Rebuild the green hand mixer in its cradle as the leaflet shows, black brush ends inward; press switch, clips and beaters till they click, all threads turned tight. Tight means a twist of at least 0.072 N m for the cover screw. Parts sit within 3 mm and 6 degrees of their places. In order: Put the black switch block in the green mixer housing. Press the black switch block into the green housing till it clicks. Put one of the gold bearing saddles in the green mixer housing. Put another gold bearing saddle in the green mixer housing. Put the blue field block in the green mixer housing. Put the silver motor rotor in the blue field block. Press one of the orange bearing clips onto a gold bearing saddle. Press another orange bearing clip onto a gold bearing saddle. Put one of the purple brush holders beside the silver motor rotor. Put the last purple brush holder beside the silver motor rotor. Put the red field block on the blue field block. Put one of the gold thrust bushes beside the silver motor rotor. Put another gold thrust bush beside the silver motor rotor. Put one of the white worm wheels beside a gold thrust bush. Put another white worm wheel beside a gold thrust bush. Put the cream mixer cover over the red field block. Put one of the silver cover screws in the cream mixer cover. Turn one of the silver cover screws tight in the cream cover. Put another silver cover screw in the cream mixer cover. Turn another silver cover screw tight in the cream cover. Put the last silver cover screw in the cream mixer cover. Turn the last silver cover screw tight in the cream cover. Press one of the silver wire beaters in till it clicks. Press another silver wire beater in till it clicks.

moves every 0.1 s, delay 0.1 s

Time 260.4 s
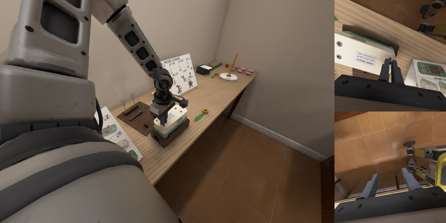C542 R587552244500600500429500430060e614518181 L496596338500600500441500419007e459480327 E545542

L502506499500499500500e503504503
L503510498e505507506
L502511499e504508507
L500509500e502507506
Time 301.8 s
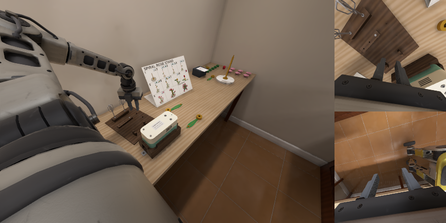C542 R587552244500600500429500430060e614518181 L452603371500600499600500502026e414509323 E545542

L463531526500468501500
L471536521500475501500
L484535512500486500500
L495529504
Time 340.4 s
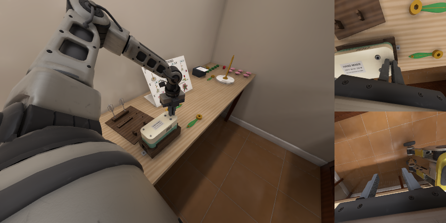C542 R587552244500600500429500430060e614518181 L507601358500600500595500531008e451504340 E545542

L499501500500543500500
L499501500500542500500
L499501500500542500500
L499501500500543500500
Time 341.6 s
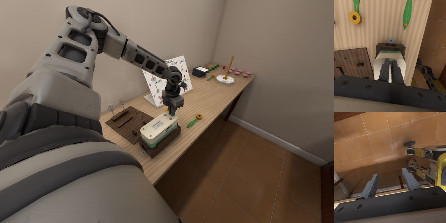C542 R587552244500600500429500430060e614518181 L507601358500600500557500418008e448508340 E545542

hold
hold
L500496500e496502500
L500483500
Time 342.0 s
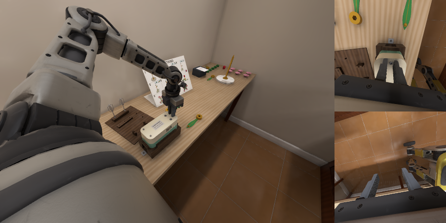C542 R587552244500600500429500430060e614518181 L506601358500600500557500418016e448508340 E545542

L495472501500494500500
L484470504500482500500
L473476507500469500540
L465487508500460500500
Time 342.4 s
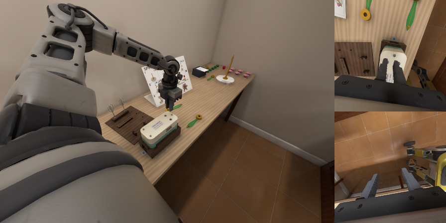C542 R587552244500600500429500430060e614518181 L502590359500600500571500429020e441507338 E545542

L461495509500456500500
L459498509500455500500e462524486
L459498509500455500500e461536484
L459498509500455501500e465548483
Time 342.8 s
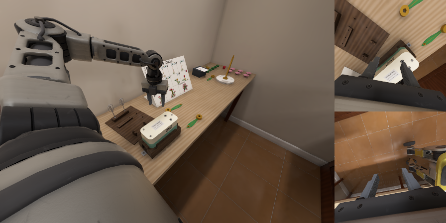C542 R587552244500600500429500430060e614518181 L485588363501600500599499487056e425513332 E545542

L460498510500455501500e471563481
L461498510500455500500e481568480
L460498509500455500500
L458498509500454501500
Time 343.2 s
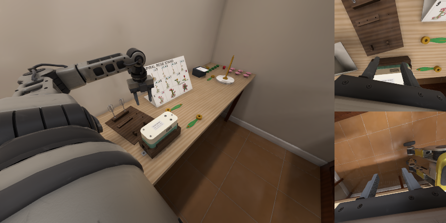C542 R587552244500600500429500430060e614518181 L468587367501600500586499551056e412539324 E545542

L458498510499454502500e491517485
L458498510499454501500e489503487
L458497510500455501500e488498487
L458497510501455501500e490499488
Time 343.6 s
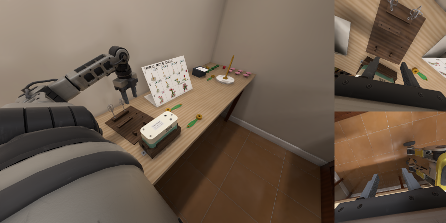C542 R587552244500600500429500430060e614518181 L451585371501600499534500594056e408549317 E545542

L459497510500455501500e492498490
L460498510500455501500e494499492
L460498510500455501500e494497493
L460497509500455501500e496498495
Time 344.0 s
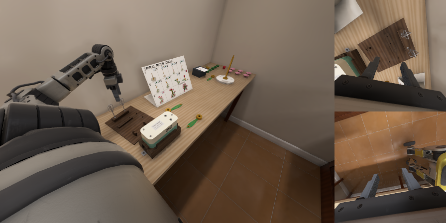C542 R587552244500600500429500430060e614518181 L433585375500600500468500595056e404549312 E545542

L461500509500456500500e498500497
L465509509500460500500e500505497
L473519507500469501500e500506497
L486526503500484501500e499506495
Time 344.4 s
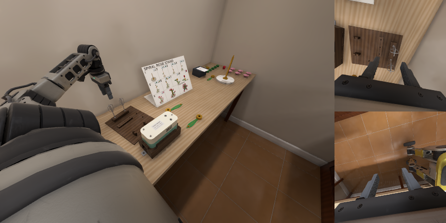C542 R587552244500600500429500430060e614518181 L417587379501600500418501558056e403549311 E545542

L496525501
L500514500
hold
hold
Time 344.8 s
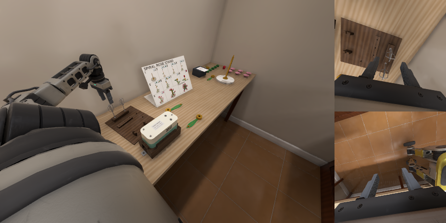C542 R587552244500600500429500430060e614518181 L415595379500600500414500551056e403551309 E545542

L500510500500505500500
L499521501500508500500
L499523501500506500500
L500519501
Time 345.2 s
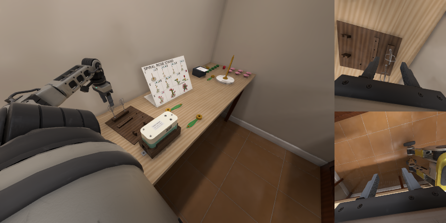C542 R587552244500600500429500430060e614518181 L415600380500600500418500557056e403551309 E545542

L501518500
L500518500
L500518500
L500516500
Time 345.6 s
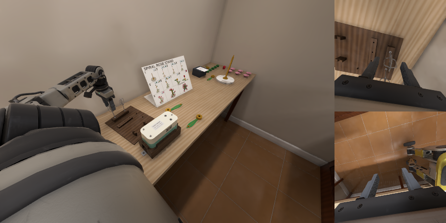C542 R587552244500600500429500430060e614518181 L415608380500600500418500558056e404553309 E545542

L500510500
hold
hold
L500499500500501500460
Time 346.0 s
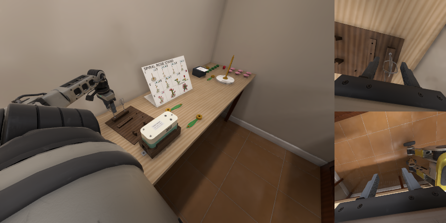C542 R587552244500600500429500430060e614518181 L415612380500600500418500558056e404554309 E545542

L500500500500501500460
L500500500500500500460
L500500500500500500467
hold
hold
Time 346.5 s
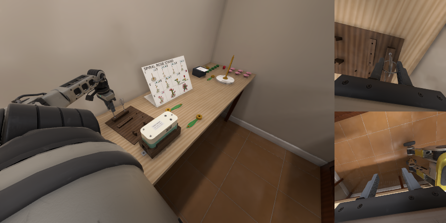C542 R587552244500600500429500430060e614518181 L415612380500600500419500558032e404554309 E545542

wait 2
L500487500
L501472500
L506461498500503500500
L514459496500508500500
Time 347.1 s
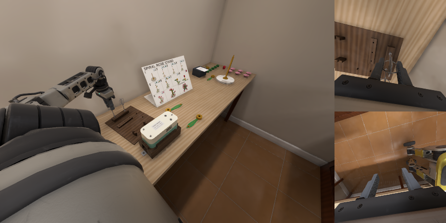C542 R587552244500600500429500430060e614518181 L415606380500600500419500558032e403552309 E545542

L532468491500519500500
L549480487500529500500
L557486484500533500500
L558488484499534500500
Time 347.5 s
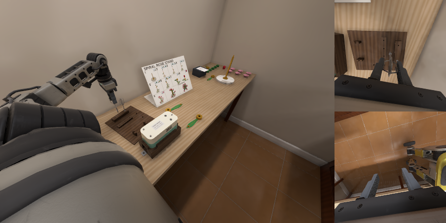C542 R587552244500600500429500430060e614518181 L428592376500600501437499577032e403550309 E545542

L558488484499535500500
L558488484500535499500
L558487484500534499500
L558487484499534499500
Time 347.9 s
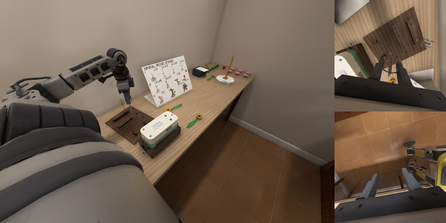C542 R587552244500600500429500430060e614518181 L452587369499600501483499599032e406544316 E545542

L558487485499534499500
L558488485500534499500
L557487484500534499500
L555488485500533499500e537459523
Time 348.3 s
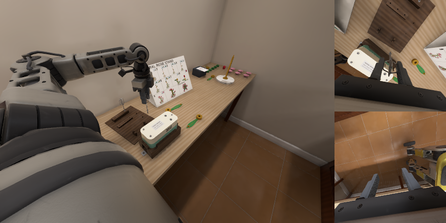C542 R587552244500600500429500430060e614518181 L477581362499600500533500594032e414528327 E545542

L546490488500527499500
L534493491499519499500
L518496496499510499500
L507499499
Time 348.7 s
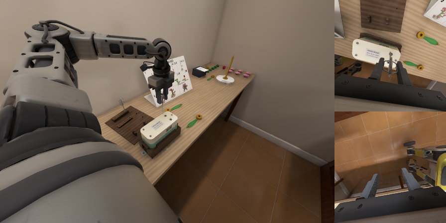C542 R587552244500600500429500430060e614518181 L496577357499600500567500574032e428514335 E545542

hold
hold
L501504500501501500500
L502507499
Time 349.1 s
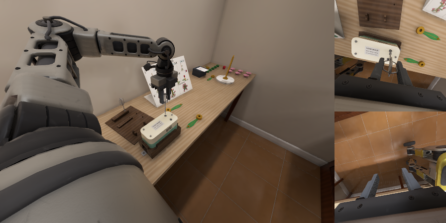C542 R587552244500600500429500430060e614518181 L498577356500600500569500572032e430513335 E545542

L501509499
L500508500
hold
hold
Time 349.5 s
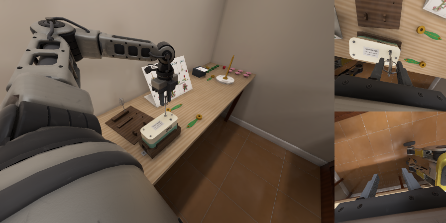C542 R587552244500600500429500430060e614518181 L498580356500600500570500571032e430513335 E545542

hold
L500506500
L500512500
L500513500
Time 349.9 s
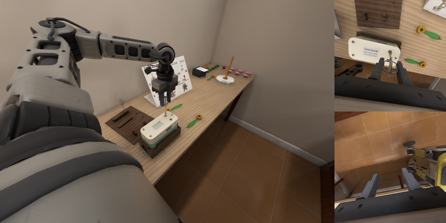C542 R587552244500600500429500430060e614518181 L499581356500600501570500571032e430514336 E545542

L500513500
L500513500e504498501
L499515501499500500500e504497501
L499514501
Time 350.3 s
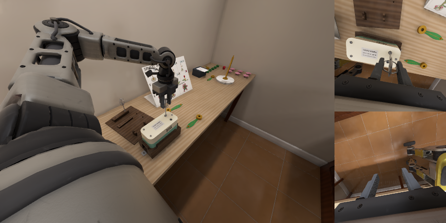C542 R587552244500600500429500430060e614518181 L499584357500600501570499571032e432513337 E545542

hold
hold
L499505500
L498500500500500500510
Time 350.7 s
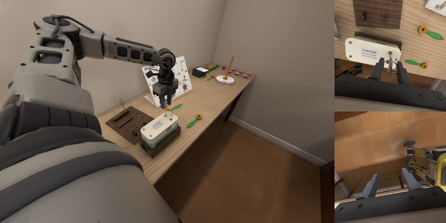C542 R587553244500600500429500430060e614518181 L499585357500600501570500571032e432512337 E545542

L499499500
hold
L500499500
L500497500
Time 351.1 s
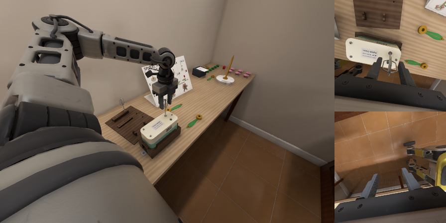C542 R587552244500600500429500430060e614518181 L499584356499600501570500571042e432512336 E545542

L500486500
L500474500
L500465500
L498463501500498500500
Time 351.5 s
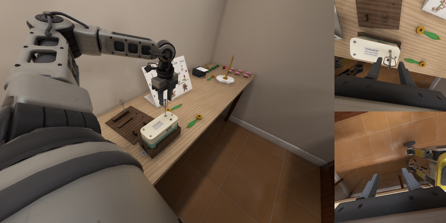C542 R587552244500600500429500430060e614518181 L498577356500600501570500571042e431511335 E545542

L487468507499491500500
L473477515499482500513
L459494523500472500500
L451509527500466500500
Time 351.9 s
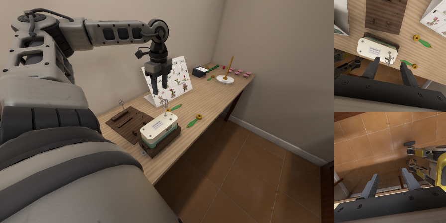C542 R587552244500600500429500430060e614518181 L491564361500600500556500583055e426511332 E545542

L448516528500464500500
L448517529500464501500
L447517529500463501500
L447517529500463501500
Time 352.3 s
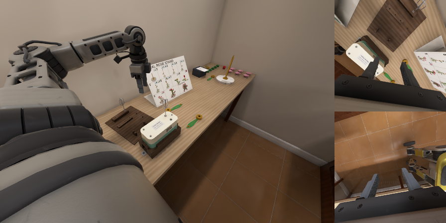C542 R587552244500600500429500430060e614518181 L469571373500600500505500600055e415526327 E545542

L447517529501464501500e491521491
L447516530501464501500e495513494
L446516530500463501500e498507497
L448517530501464501500e500499500
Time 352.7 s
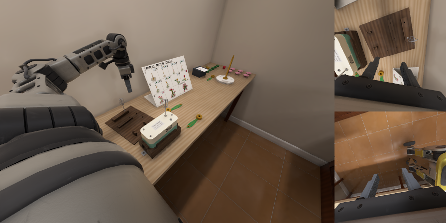C542 R587552244500600500429500430060e614518181 L446577385501600499453501588055e411536324 E545542

L452523527501467501500
L460528522501472501500
L476531514501484501500
L491529506
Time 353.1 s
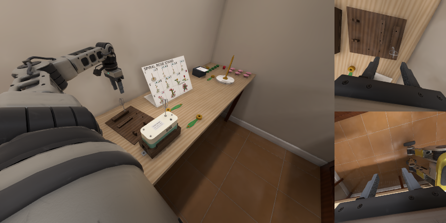C542 R587552244500600500429500430060e614518181 L427588395501600499419501559055e412534325 E545542

L499518502501499501500
L500506501
hold
hold
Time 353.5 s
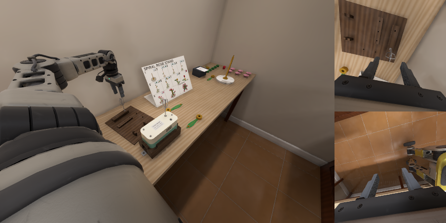C542 R587552244500600500429500430060e614518181 L426595396500600500418500557055e413532325 E545542

L500511501500501500500
L500521501
L499522501
L500519501
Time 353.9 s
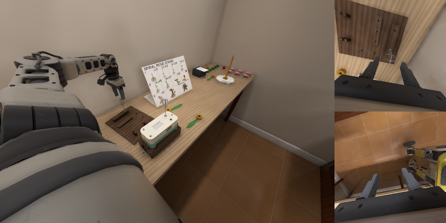C542 R587552244500600500429500430060e614518181 L426600396500600500418500558055e414531326 E545542

L500518501
L500518500
L500518500
L500516500
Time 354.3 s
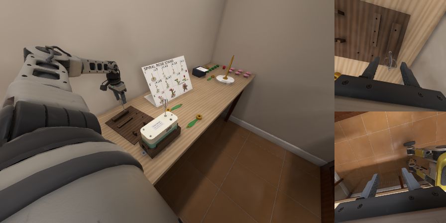C542 R587552244500600500429500430060e614518181 L426608396500600500418500558055e418527329 E545542

L500509501
hold
L500500500
L500500500500500500460
L500500500500500500460
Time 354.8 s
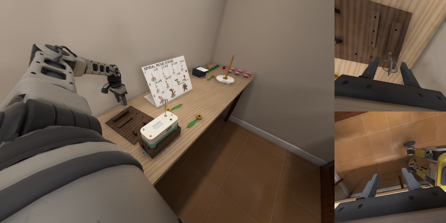C542 R587552244500600500429500430060e614518181 L426612396500600500418500558055e420526331 E545542

L500500500500500500460
L500500499500500500467
hold
L500500500
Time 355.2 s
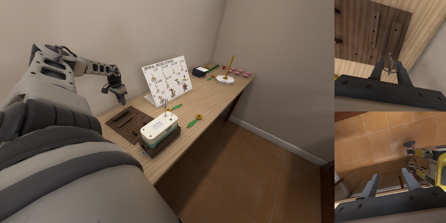C542 R587552244500600500429500430060e614518181 L426612396500600500418500558032e420526331 E545542

hold
hold
hold
hold
L500486500
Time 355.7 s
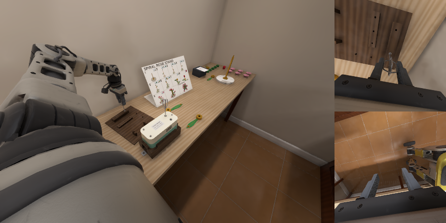C542 R587552244500600500429500430060e614518181 L426612396500600500418500558032e420526331 E545542

L501472499500501500500
L507461495500504500500
L513457490499508500500e480530482
L528462481500517500500e486527485
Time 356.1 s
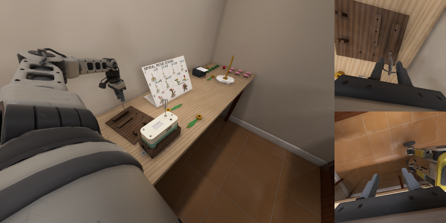C542 R587552244500600500429500430060e614518181 L427602396500600500420500560032e414531327 E545542

L539470470500526501500
L546475466500531500500
L548477466499532500500
L548478465499532500500
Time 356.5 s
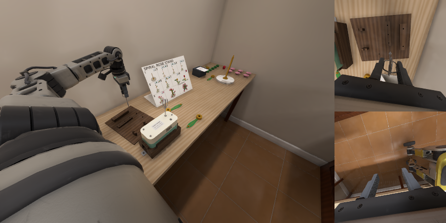C542 R587552244500600500429500430060e614518181 L442588385500600501444499583032e409540321 E545542

L549478465499532499500
L549478465499532499500
L549478465499532500500
L549478465499532500500
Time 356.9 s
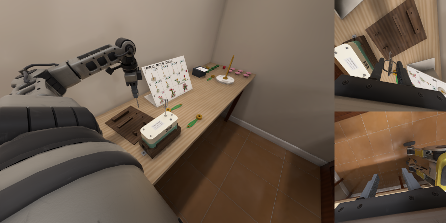C542 R587552244500600500429500430060e614518181 L463578370500600501488499599032e410538323 E545542

L550478466499532499500
L552478470498532499500
L554478475498533500500
L557480479499533500500e541448515
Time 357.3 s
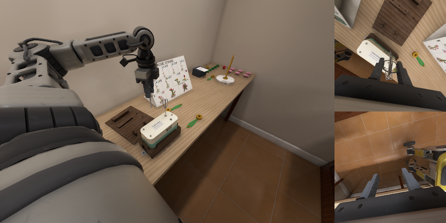C542 R587552244500600500429500430060e614518181 L484568357500600501534499594032e418521329 E545542

L555486483499530499500
L537509489498520499500
L517531495499509499500
L505538498499503499500
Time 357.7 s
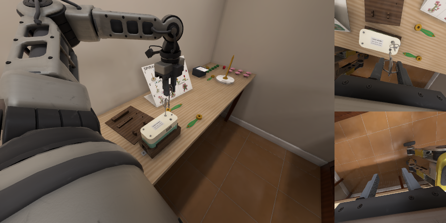C542 R587552244500600500429500430060e614518181 L504564350499600501568500573032e434504334 E545542

L501531499
L501517499
L500506499
hold
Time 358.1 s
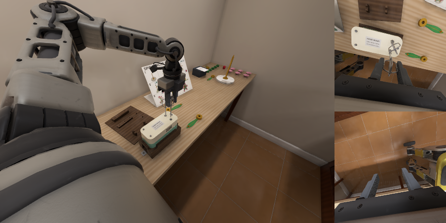C542 R587552244500600500429500430060e614518181 L505576350500600500570500571032e436506336 E545542

hold
L501504499
L502507498
L502509498
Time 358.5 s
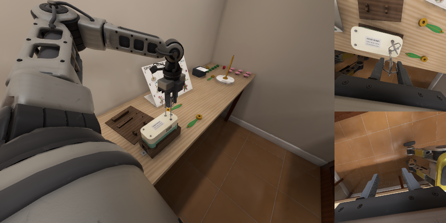C542 R587552244500600500429500430060e614518181 L505577350500600500570500571032e436506336 E545542

L501508499
L500505500
hold
hold
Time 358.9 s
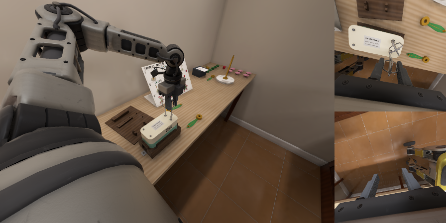C542 R587552244500600500429500430060e614518181 L506580349500600500570500571032e437507337 E545542

L500506500
L500511500
L500513500
L499514500
